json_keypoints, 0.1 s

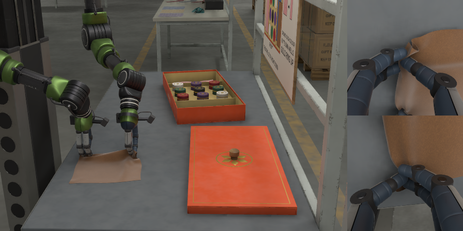R 210 -137 824, 0 -1 -100, 22 -98 1, 0, tips 0 -5 143, 12 -1 145, -12 2 146. L 355 -98 831, -1 1 -100, 22 -97 -1, 0, tips 0 2 144, 12 -6 147, -12 -12 143. Base. Camera 958 -1426 1480, -30 89 -34, 95 31 -2
{"right": {"points": [209.4, -135.6, 943.8, 207.6, -127.3, 823.6, 212.0, -146.8, 823.9], "thumb": [0.0, -4.8, 143.4], "index": [11.5, -0.6, 145.0], "middle": [-11.5, 2.2, 145.8]}, "left": {"points": [356.0, -98.4, 951.1, 357.5, -107.3, 831.0, 353.1, -87.8, 831.2], "thumb": [0.0, 1.9, 143.9], "index": [11.5, -5.8, 147.0], "middle": [-11.5, -12.3, 143.3]}, "base": [0.0, 0.0, 0.000]}

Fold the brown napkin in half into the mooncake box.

{"right": {"points": [209.3, -135.4, 948.4, 207.3, -127.1, 828.3, 211.7, -146.6, 828.6], "thumb": [0.0, 16.1, 131.4], "index": [11.5, -17.1, 135.7], "middle": [-11.5, -15.7, 135.5]}, "left": {"points": [356.5, -98.9, 959.7, 358.1, -107.6, 839.6, 353.6, -88.1, 839.8], "thumb": [0.0, -20.1, 130.0], "index": [11.5, 16.7, 135.4], "middle": [-11.5, -4.4, 139.8]}, "base": [0.0, -0.1, 0.000]}
